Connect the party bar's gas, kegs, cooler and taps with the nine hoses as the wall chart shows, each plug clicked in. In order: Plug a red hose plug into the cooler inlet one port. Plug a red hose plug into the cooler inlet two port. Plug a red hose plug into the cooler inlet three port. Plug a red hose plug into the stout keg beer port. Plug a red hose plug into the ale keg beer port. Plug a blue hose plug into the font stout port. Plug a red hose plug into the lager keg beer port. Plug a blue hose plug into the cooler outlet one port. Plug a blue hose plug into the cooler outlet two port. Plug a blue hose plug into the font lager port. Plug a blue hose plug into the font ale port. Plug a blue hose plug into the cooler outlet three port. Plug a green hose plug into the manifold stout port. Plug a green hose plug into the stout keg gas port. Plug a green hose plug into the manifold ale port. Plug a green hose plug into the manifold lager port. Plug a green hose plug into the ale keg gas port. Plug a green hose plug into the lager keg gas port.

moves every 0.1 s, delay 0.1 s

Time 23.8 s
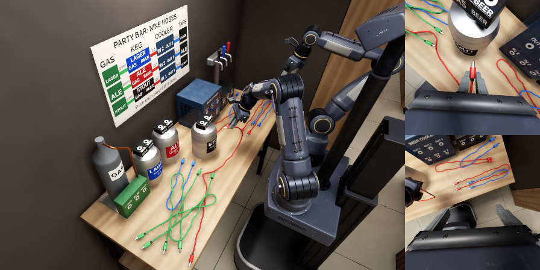C543 R605650519482597519571500570110e685607474 L537704487459591500491496599014e570606421

L497530529499519501500
L493530529499519501500
L490529529500520501500
L486527528500519501500
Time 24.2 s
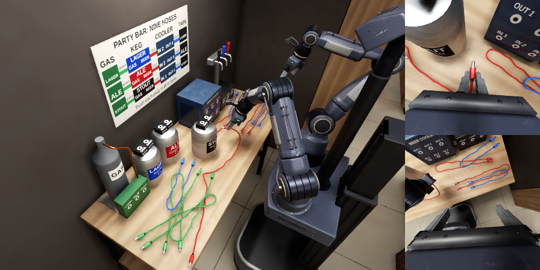C543 R605650519482597519571500570110e685607474 L535717500459591509520499598014e567615432

L482524527500519502500
L478519525500518501500
L476513522501516501500
L478506517501510500500
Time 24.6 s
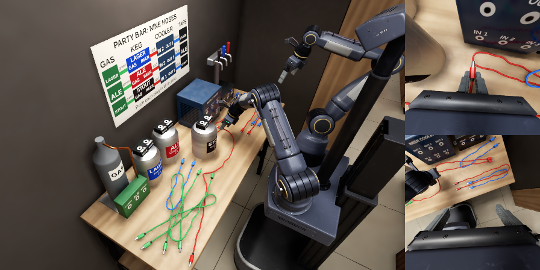C543 R605650519482597519571500570110e685607474 L525728513461590521548500588014e557627439

L483502511500505500500
L490499505
hold
hold
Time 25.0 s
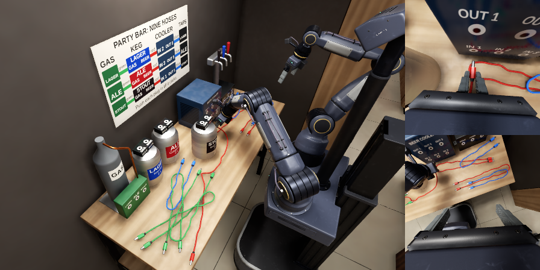C543 R605650519482597519571500570110e685607474 L520729516463590523552500585014e553631440

hold
hold
hold
hold
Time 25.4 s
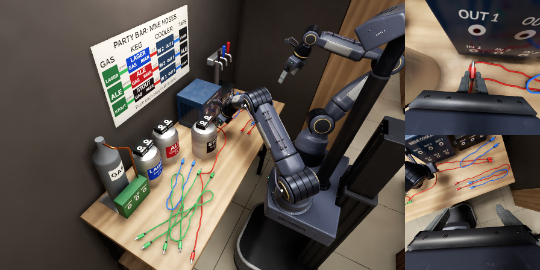C543 R605650519482597519571500570110e685607474 L520728516462590523552500586014e553631440

hold
hold
R501499498
R501499497
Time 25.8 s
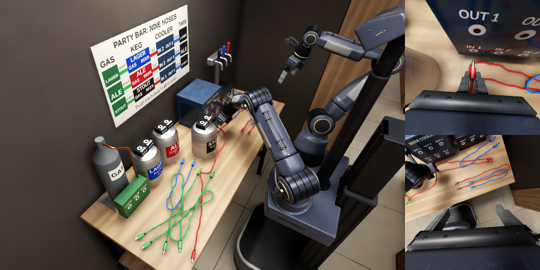C543 R605650519482597519571500570110e685607474 L520728516462590523552500586014e553631440

hold
hold
hold
L499499500
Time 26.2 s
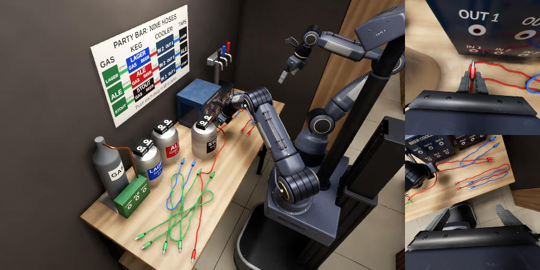C543 R606650518482597519571500570110e686607474 L520728516462590523552500586014e553631440

L497499501
L496499501500500499500
L495499501
L495499501
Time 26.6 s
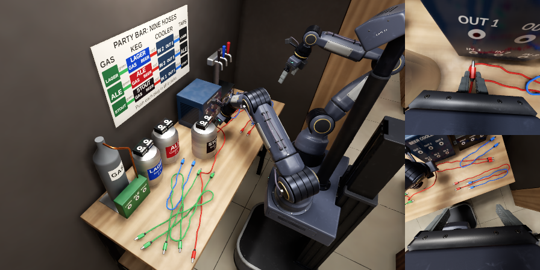C543 R606650518482597519571500570110e686607474 L518728517463590522552500586014e552632440

L496499502
L496498502500500499500
L495499501
L495499501
